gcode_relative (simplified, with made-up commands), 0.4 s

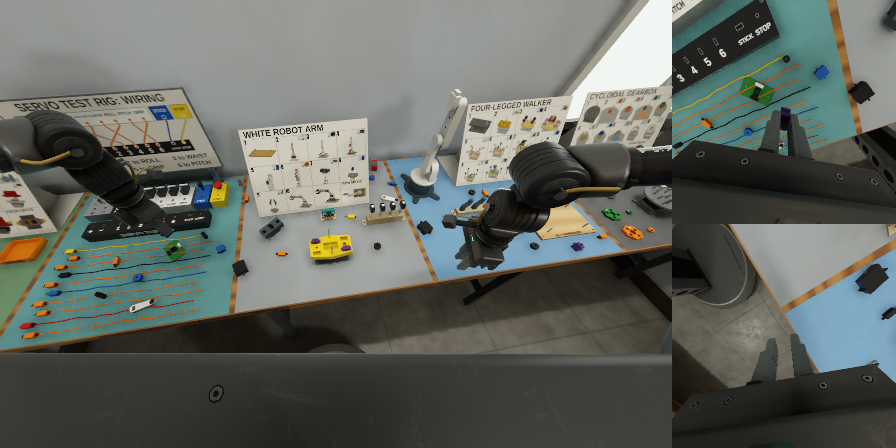R 377 -325 945, 0 0 -100, 99 -15 0, 19. L 469 482 953, 0 1 -100, -49 -87 -1, 11. Base. Head 0 55. Camera 123 0 1475, 57 0 -82, 0 -100 0

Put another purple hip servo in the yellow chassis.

T2 G91 G1 X-5.7 Y-105.5 Z0.2 A0.1 B0.2 C-12.7 S0.3
